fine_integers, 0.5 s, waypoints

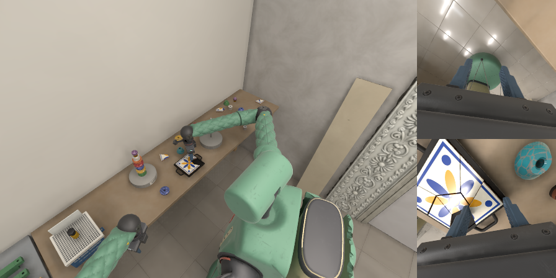R 588 -438 40, -1 0 -100, 67 -74 -1, 61. L 518 173 96, 0 0 -100, 18 -98 0, 52. Base. Camera 88 359 1139, 29 -64 -71, -91 -41 -1
58770,-43837,4029,-29272,-11332,184,6141,51841,17263,9634,31269,2762,8,5236,0,0,0

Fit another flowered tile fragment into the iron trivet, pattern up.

58809,-44038,3916,-29274,-11326,188,7641,51849,17244,9625,31265,2762,10,5236,1,1,4
